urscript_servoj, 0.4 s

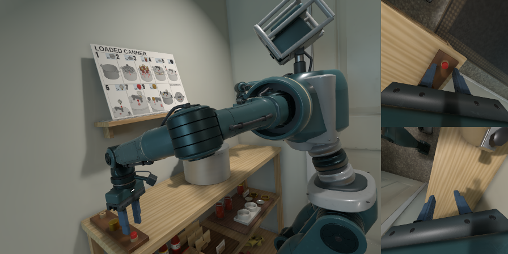R joints 125 60 -114 114 -71 90 -70, 397 -270 234, -1 0 -100, 87 50 -1, 46. L joints 88 89 -101 93 -91 77 -156, 363 537 63, -2 0 -100, -33 94 0, 40. Torso joints 372. Base. Camera -151 789 397, 68 -73 -13, -74 -67 -12
servoj([2.1870, 1.0493, -1.9967, 1.9941, -1.2445, 1.5727, -1.2149]) # right
rq_move(149) # right
servoj([1.5306, 1.5547, -1.7714, 1.6271, -1.5834, 1.3465, -2.7310]) # left
rq_move(163) # left
set_torso([0.372])
set_base([0.000, 0.000, 0.0000])

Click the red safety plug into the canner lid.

servoj([1.4796, 1.5343, -1.7997, 1.5974, -1.5821, 1.2660, -2.7392]) # left
set_base([0.000, 0.000, -0.0001])
